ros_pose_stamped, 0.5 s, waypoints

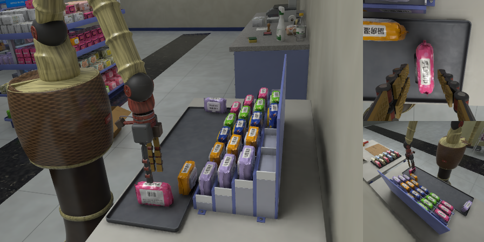R 483 -349 128, 1 0 -100, -5 -100 0, 52. Base. Camera 779 -1194 678, -20 89 -40, 98 17 -10
pose: {position: {x: 0.4830, y: -0.3490, z: 0.1284}, orientation: {x: -1.000, y: 0.027, z: -0.003, w: 0.001}}
gripper: {position: 0.0519}
base: {forward: 0.0000, left: 0.0000, turn_left: 0.000}

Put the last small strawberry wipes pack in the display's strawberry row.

pose: {position: {x: 0.4770, y: -0.3499, z: 0.0799}, orientation: {x: -1.000, y: 0.030, z: 0.001, w: 0.001}}
base: {forward: -0.0001, left: 0.0000, turn_left: 0.000}
